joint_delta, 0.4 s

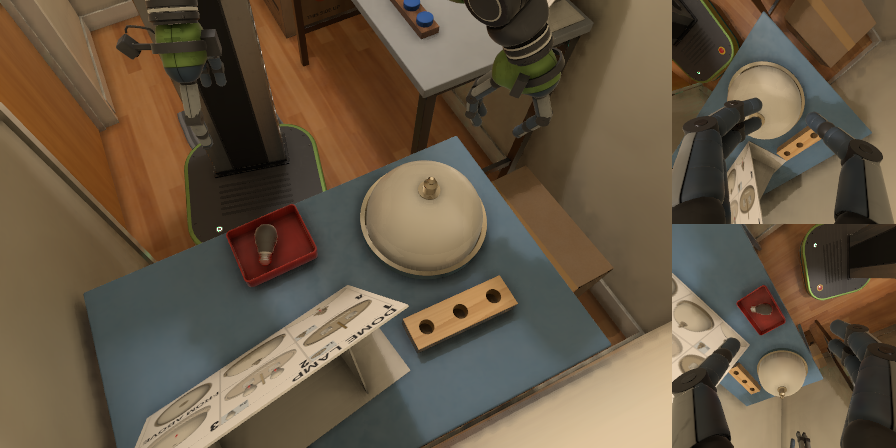R joints -47 4 110 -32 -89 -130, 418 52 331, 0 0 -100, -99 17 0, 100, tips 0 -59 146, 12 58 147, -12 58 147. L joints 32 9 91 -12 -66 -159, 490 495 254, -5 -6 -100, 63 78 -7, 48, tips 0 33 145, 12 -32 147, -12 -32 146. Torso joints 842. Base. Camera 933 168 868, -46 5 -89, 20 98 -5

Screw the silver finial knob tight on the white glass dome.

done
